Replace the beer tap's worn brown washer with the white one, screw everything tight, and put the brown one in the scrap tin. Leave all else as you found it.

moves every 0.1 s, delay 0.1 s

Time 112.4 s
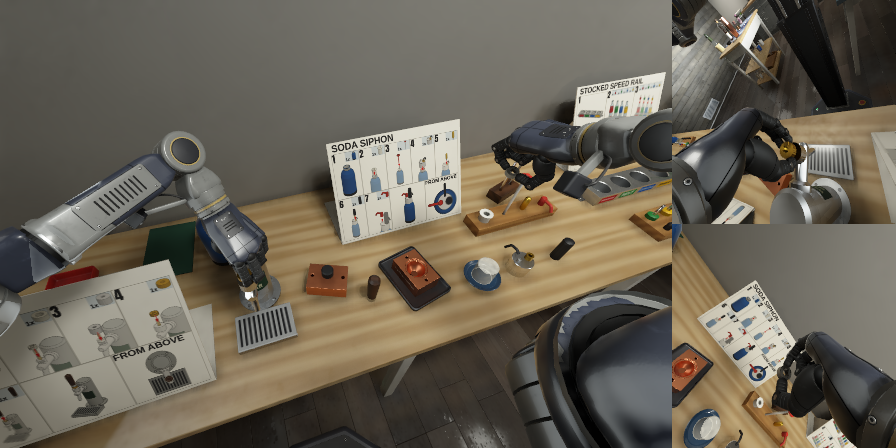C549 R579588357511594532446479581009t517529606i518562608m506545564r490542558l478541552e620569254 L455624326500600500422500562020t515472624i524437626m506437625r490459564l479461557e396572282 E483549

L498499499500460500500t502483495i499511497m500509497r500500497l501499497e474505473
L498499499501450500500r500500497
L499499499501446500500t504483495m499509497r500500497l500500498e470499461
L499499499500446500500m499510496r500500497l500500498
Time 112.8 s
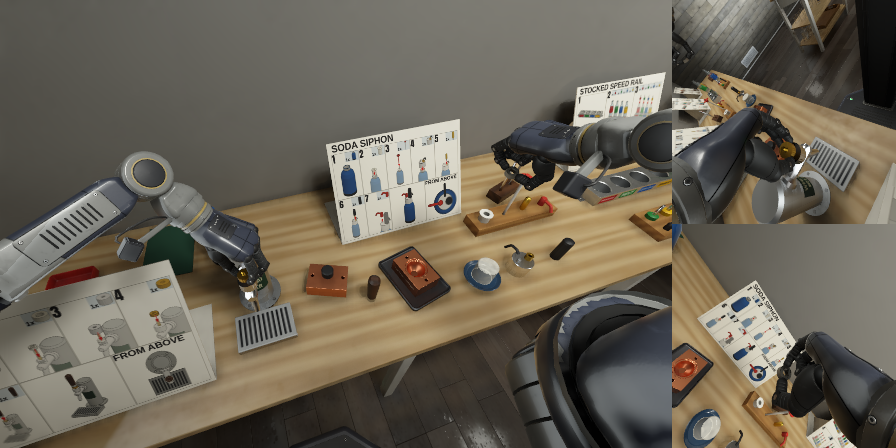C549 R579588358511594532446479581009t517529606i518562608m506545564r490542558l478541552e620569254 L455624326500600500400500499019t513471624i525438626m507437625r490460561l479460554e384574267 E483549

L499499499500450500500e479481470
L499499499501457500500t505483495r500499497l500499498e486470481
L499499499501462500500
L499499499501465500500e497469496
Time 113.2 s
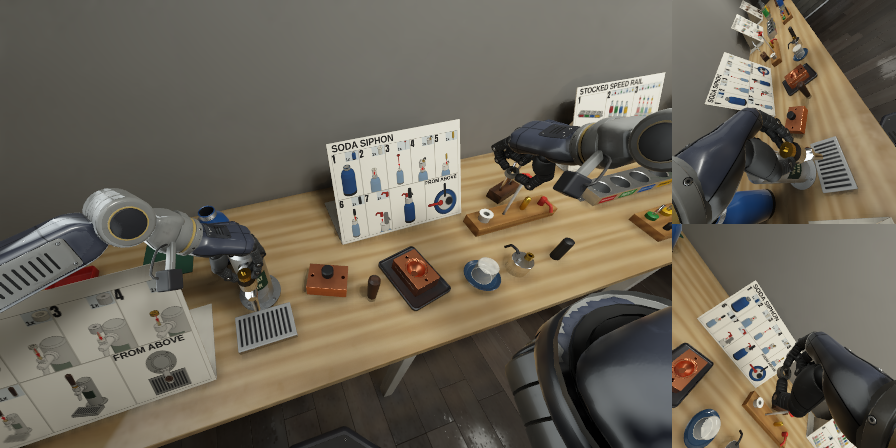C549 R579588358511594532446479581009t517529606i518562608m506545564r490542558l478541552e620569254 L455624326499600499422499437018t514471624i525438626m506438625r490459557l479459552e378563259 E483549

L499500498501467500500e502468503
L500500498500468500500i497511496m500508497r499499499l500499499
L500500498500468499500
L500500498500464500500
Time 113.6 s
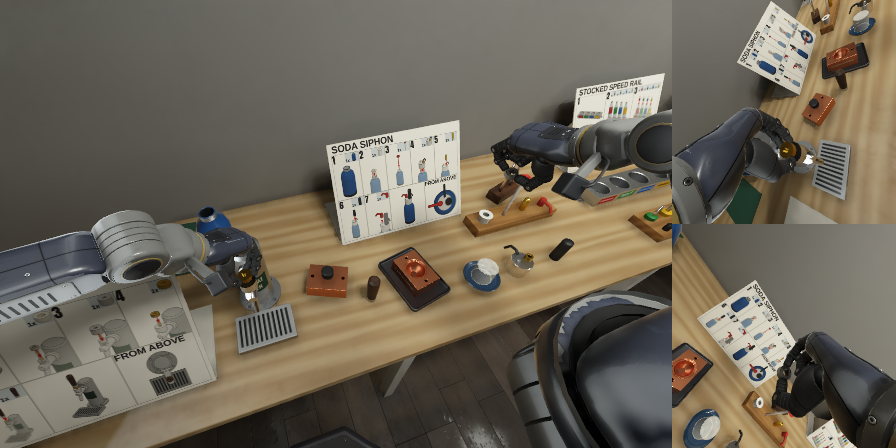C549 R579589358511594532446479581009t517529606i518562608m506545564r490542558l478541552e620570254 L455625326500600499460499408018t514471624i524438626m506438625r490458556l478458551e379556261 E483549

L500499498500459500500e514511525
L500499499501455500500
L500499499500450500500e531511542
L500499499500446500500
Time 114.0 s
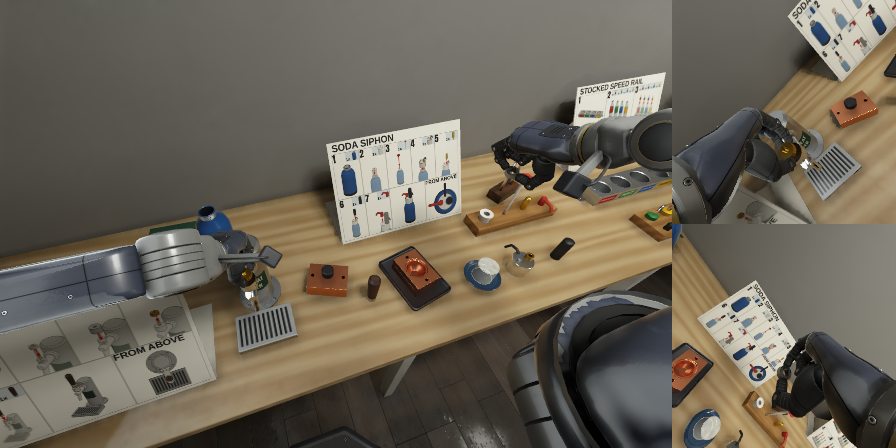C549 R579588358511594532446479581009t517529606i518562608m506545564r490542558l478541552e620569254 L455624326500600500516500401018t515471624i524438626m507438625r490458556l478458551e384560270 E483549

L500499499500444501500e546511544
L500500499499446501500e546494539
L500499499499452501500e540477529
L500499499500462501500t503488497i499506498m500505498r500499500e533474520
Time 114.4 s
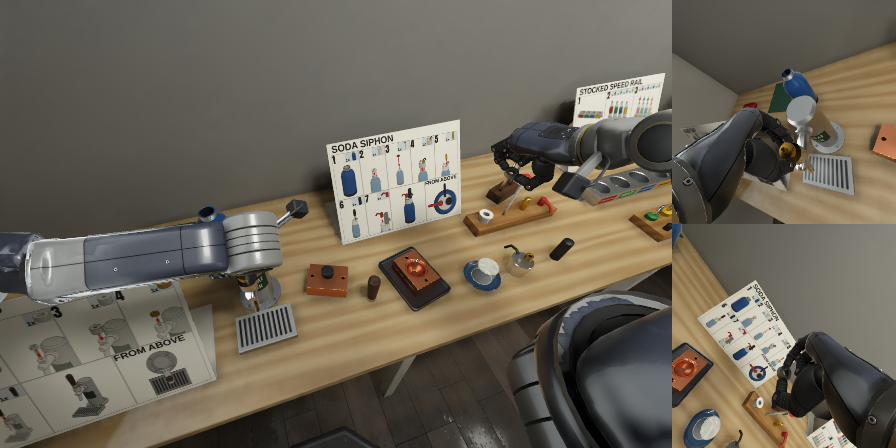C549 R579589358511594532446479581009t517529606i518562608m506545564r490542558l478541552e620569254 L455624326500600500586500450018t514472624i524438625m507438625r490458556l478458551e405559290 E483549

L500499499500479500500t501497500i500501500m500501500r500499500e520479510
Lt501501500i500498500m500499500r500501500
Lt501502500i500497500m500498500r500501500
L500499499499499500500t501503500i500496500m500497500
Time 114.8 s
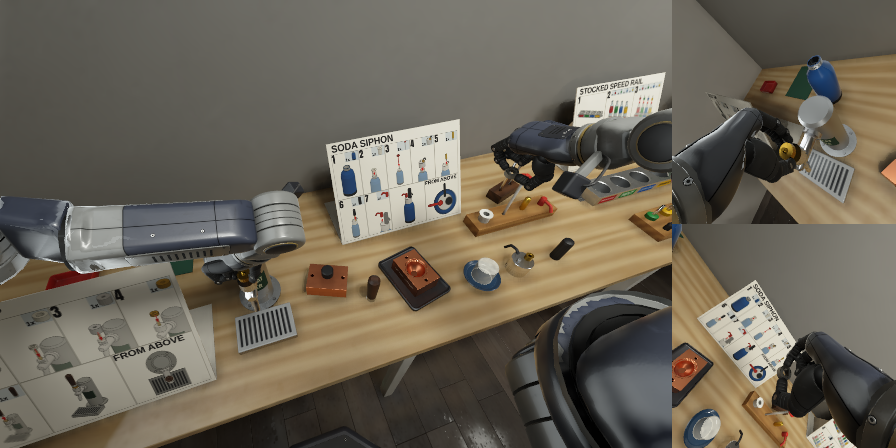C549 R579588358511594532446479581009t517529606i518562608m506545564r490542558l478541552e620569254 L455624326500600500594500467023t514474625i524436625m507436625r490459556l478458551e410554292 E483549

Lt501505500i500493500m500494500r500500501l500500501
Li500493500m500493500r500500503l500502504
Lt501502500r500501504l500501503
Li499498500r500501507l501502505
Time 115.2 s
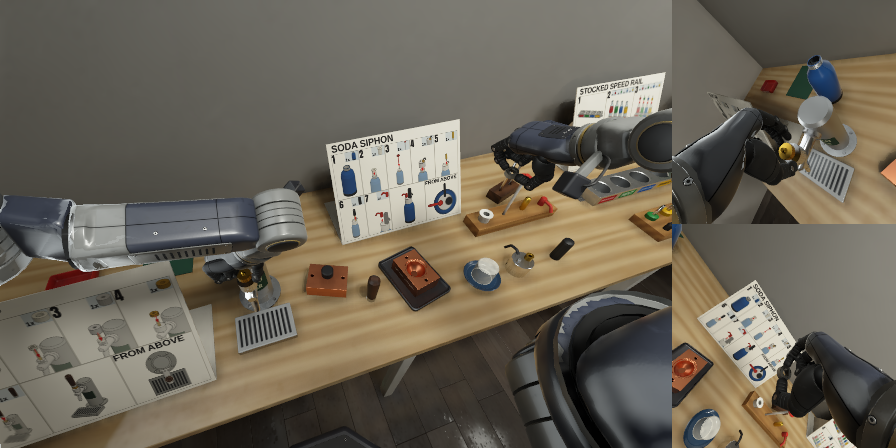C549 R579588358511594532446479581009t517529606i518562608m506545564r490542558l478541552e620569254 L455624326500600500595500467034t515478625i524429625m507429626r490459559l478460554e410554292 E483549

L499500497l500500503
Rt500501500 Lr500500504l500500503
Lr500500502l500500502
hold
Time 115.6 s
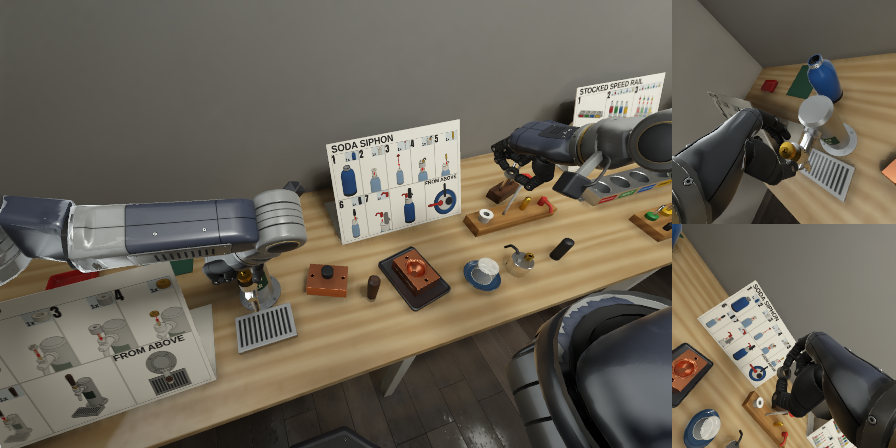C549 R579588358511594532446479581009t517529606i518562608m506545564r490542558l478541552e620569254 L455624326500600500595500467035t515478625i523428625m507428626r490460565l478460558e410554292 E483549

Lr500500501
L499499498500501500500l501500501e501497500
L499499498500512500500e494492496
L499499499500527499500
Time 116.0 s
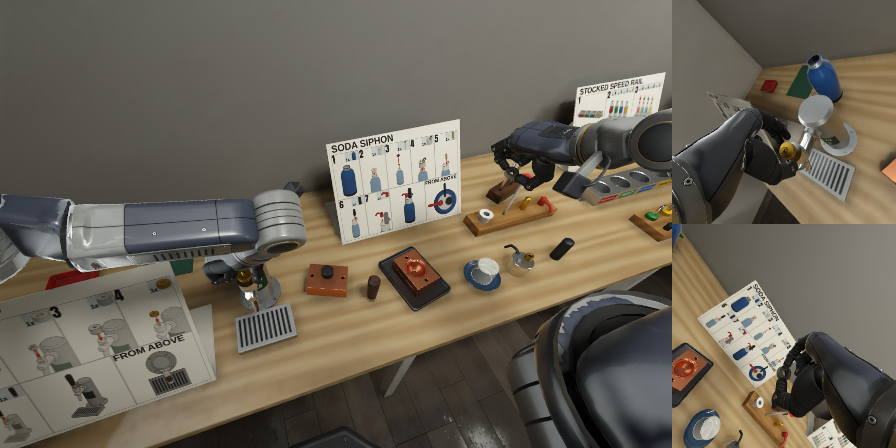C549 R579588358511594532446479581009t517529607i518562608m506545564r490542558l478541552e620569254 L455624326500600500594500465035t515478625i523428625m507428626r490460566l478460559e410553292 E483549

L499500499500541499500l500501501e475487482
L499500498501550500500e468483474
L499499498501554500500
L499499498500555499500e461488459
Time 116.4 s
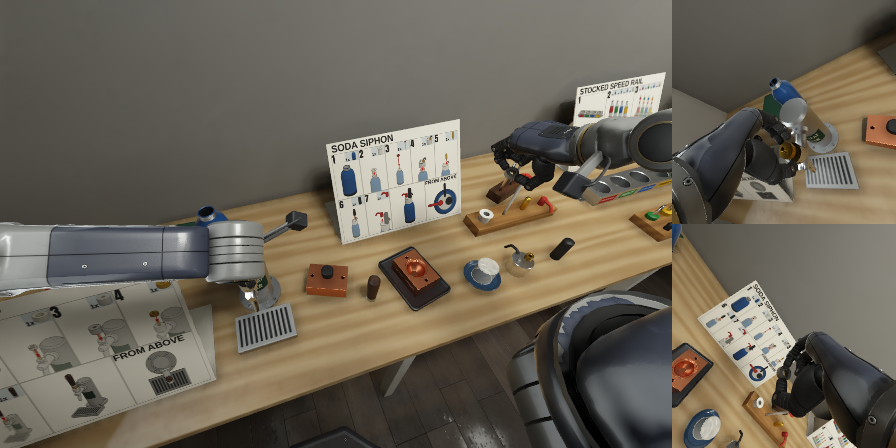C549 R579588358511594532446479581009t517529607i518562608m506545564r490542558l478541552e620569254 L455624326500600500545500410035t515478625i523428625m507428626r490460566l478461560e396546281 E483549

L500499499500553499500
L500500498500549499500e475486463
L499499499500544499500
L499499500501536499500e487498479
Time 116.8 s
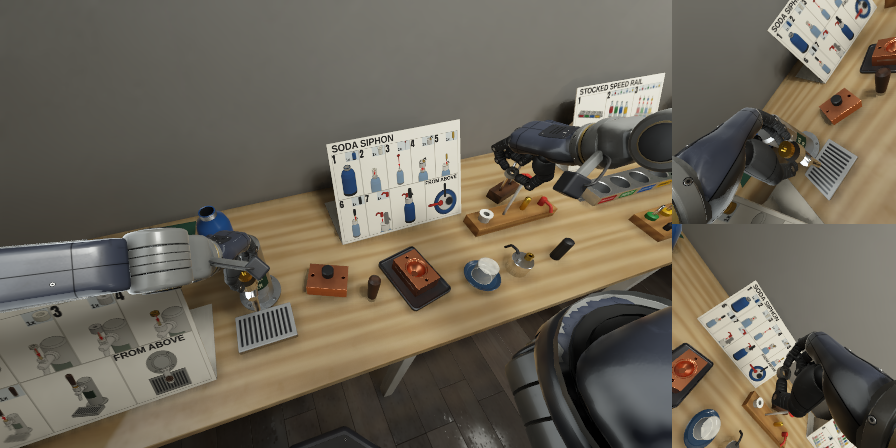C549 R579588358511594532446479581009t517529607i518562608m506545564r490542558l478541552e620569254 L455624326499600499480499402035t515478625i523428625m507428626r490460566l478461560e386542269 E483549

L500498500501530499500e486514484
L499499500500527499500e488519489
L498499500500527499500
L499499500501529500500e491534495
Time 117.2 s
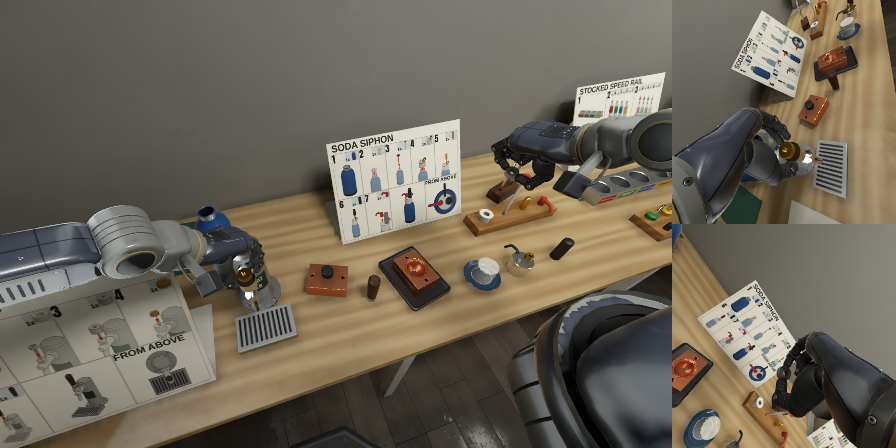C549 R579588358511594532446479581009t517529607i518562608m506545564r490542558l478541552e620569254 L455624326500600499439499421035t515478625i523428625m507428626r490460566l478461560e381544261 E483549

L500500499501530500500e491550495
L500500498500530500500e498554501
L499500498500535500500e506552508
L500500499500544500500
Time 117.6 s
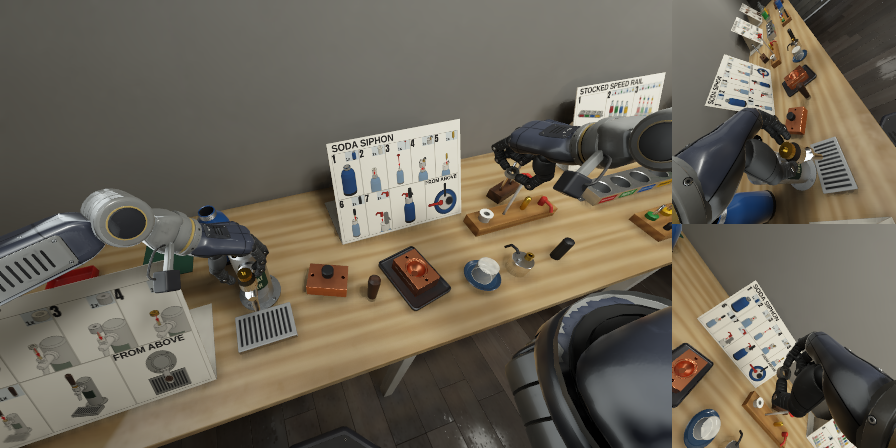C549 R579588358511594532446479581009t517529607i518562608m506545564r490542558l478541552e620569254 L455624326500600500407500463035t515478625i523428625m507428626r490460566l478461560e379568261 E483549

L500500499500551500500
L500500499500554500500e529503541
L501499499500552500500t500492500i500508500m500508500
L500499499501547501500t500497500i500501500m500502500
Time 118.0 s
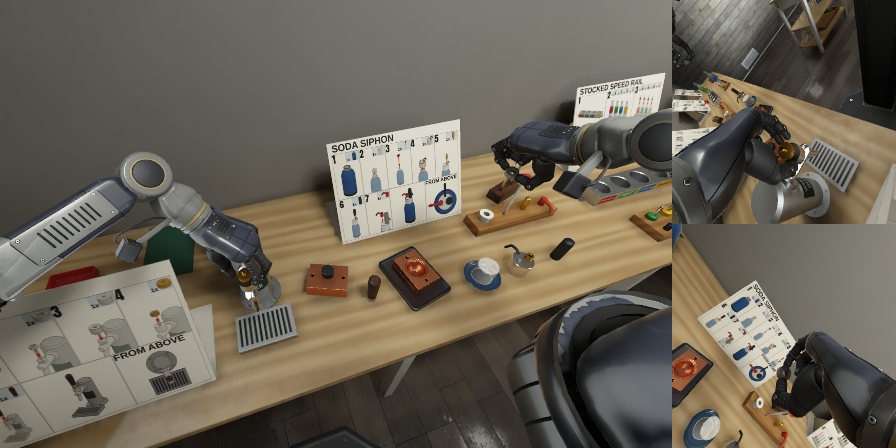C549 R579588358511594532446479581009t517529607i518562608m506545564r490542558l478541552e620569254 L455624326501600500407501538031t515477625i523430626m507430626r490460566l478461560e390573275 E483549

L500499499501535501500t500492498i500504499m500504498r500500499l501499499
L499499499500518501500t499500500i500506500m500506500r500500501l501500500e514493514
Li500505500m500505500r500500501
L499500499500501501500t500501500i500504500m500504500
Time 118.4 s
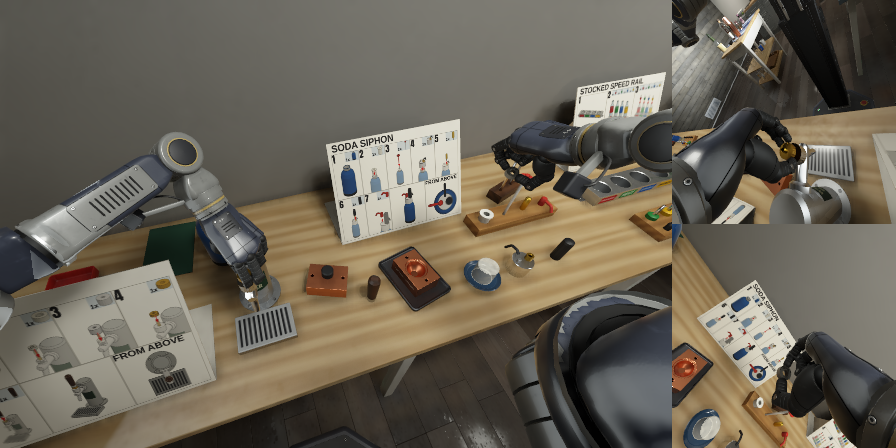C549 R579588357511594532446479581009t517529607i518562608m506545564r490542558l478541552e620569254 L455624326501600499425501566023t515474625i524436626m507436626r490460566l479461560e396571282 E483549

L499500499500493501500t501495499i500501499m500501499r500500499
L499500499501477501500t501488497i499503499m499503498r500500497l500500498
L499500499501462500500t502482495i499506498m499506497e474505473
L498499499500452500500i499507498m499507497r500500497l501500497
